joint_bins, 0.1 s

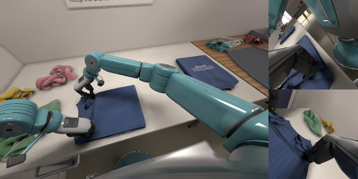R joints 83 -5 -75 61 84 -63 -31, 514 153 859, 0 0 -100, 0 100 0, 2, tips 14 34 125, 21 51 125, 4 51 127. L joints 85 65 -88 142 83 -57 -15, 311 154 858, 0 10 -99, 0 99 10, 1, tips 15 -32 124, 21 -48 125, 6 -48 124. Torso joints 228. Base. Head -15 52. Camera 174 -19 1274, 59 -16 -79, -26 -97 0

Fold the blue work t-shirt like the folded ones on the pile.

129 128 126 128 130 129 128 0 126 112 135 129 142 133 128 140 132 128 128 128 128 128 128 128 0 126 143 134 129 113 134 128 119 130 128 128 128 128 128 128
